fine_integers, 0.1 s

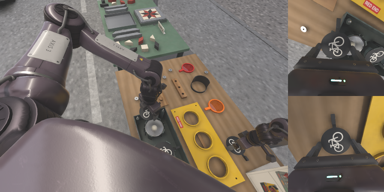R 479 -354 12, 0 -1 -100, -75 66 0, 99. L 384 147 131, 1 1 -100, -43 -90 -1, 98. Base. Camera 117 32 743, 47 25 -85, 47 -88 0
47877,-35380,1207,12888,-28579,47,9855,38377,14671,13142,-30580,6881,-66,9814,0,0,0

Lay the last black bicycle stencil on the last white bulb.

47891,-35435,1113,12875,-28567,44,9264,35224,10520,13194,-29661,10319,43,9265,3,23,-3
